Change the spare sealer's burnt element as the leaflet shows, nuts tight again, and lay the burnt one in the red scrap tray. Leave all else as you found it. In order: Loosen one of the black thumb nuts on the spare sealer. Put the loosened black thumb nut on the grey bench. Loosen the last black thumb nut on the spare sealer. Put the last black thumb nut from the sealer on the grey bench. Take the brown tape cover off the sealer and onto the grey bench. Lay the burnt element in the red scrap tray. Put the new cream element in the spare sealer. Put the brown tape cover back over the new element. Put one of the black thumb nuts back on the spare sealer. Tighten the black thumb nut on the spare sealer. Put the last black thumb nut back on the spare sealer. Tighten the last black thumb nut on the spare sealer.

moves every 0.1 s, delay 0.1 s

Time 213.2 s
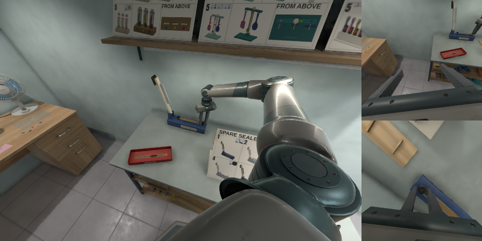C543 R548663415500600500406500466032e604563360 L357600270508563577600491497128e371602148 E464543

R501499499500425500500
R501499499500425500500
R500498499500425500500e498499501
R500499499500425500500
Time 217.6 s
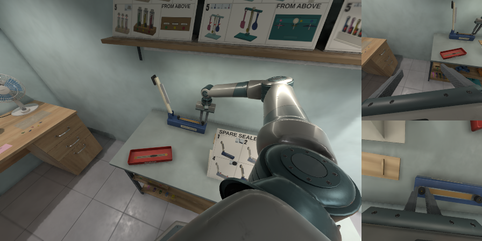C543 R547663415500600500409501542023e604563360 L357600270508563577600491497128e371602148 E464543

R500499500501575500500e497500502
R500499500501572500500
R500499500500565500500
R500499500500550500500
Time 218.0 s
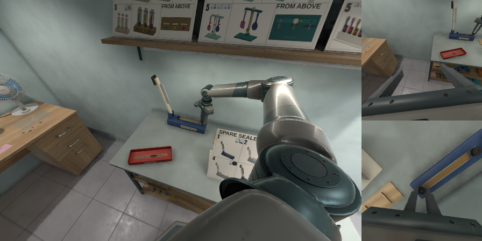C543 R547663415501600500467501595023e603563360 L357600270508563577600491497128e371602148 E464543

R500499500500531500500
hold
R501499500501506500500
hold
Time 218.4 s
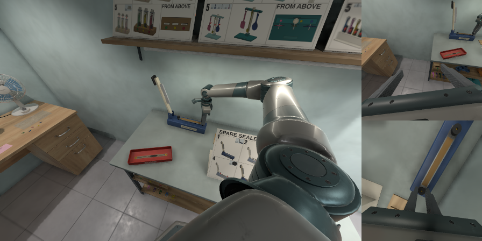C543 R547663415501600499501501600024e603564360 L357600270508563577600491497128e371602148 E464543

hold
hold
R501499500501501500520
hold
hold
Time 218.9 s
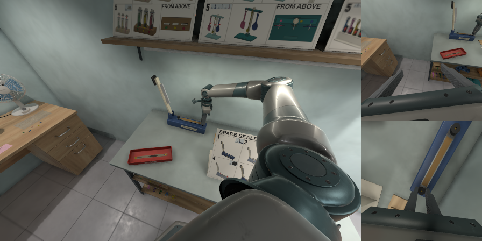C543 R547663415501600499502501600024e604564360 L357600270508563577600491497128e371602148 E464543

hold
hold
hold
R500488499500498500500
R501477499501494500500
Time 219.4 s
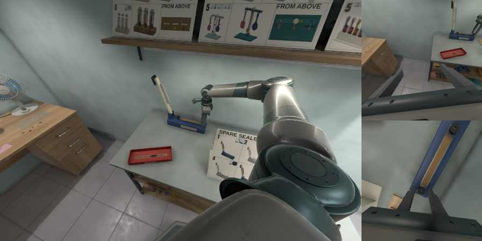C543 R548663415501600500503500600044e604564360 L357600270508563577600491497128e371602148 E464543

R502466499506479500500
R503462498511463501500
R505461495515451502500
R507462491517445504500
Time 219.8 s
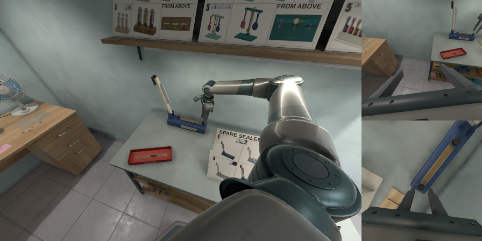C543 R548653415499600507478493597044e609561357 L357600270508563577600491497128e371602148 E464543

R509464486517444506500
R509466483515444509500
R509468481513446511500
R509470480511449512500
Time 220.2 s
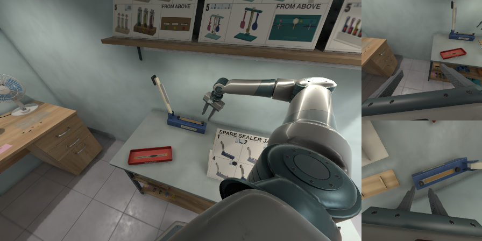C543 R550643412486597520432476570044e624558346 L357600270508563577600491497128e371602148 E464543

R508474482509456511500
R506479485506464510500
R503486490504476507500
R502492494
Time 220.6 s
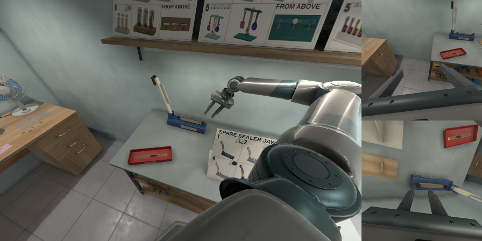C543 R553634406463591516411460521044e634556335 L357600270508563577600491497128e370602149 E464543

R500496497
hold
hold
hold
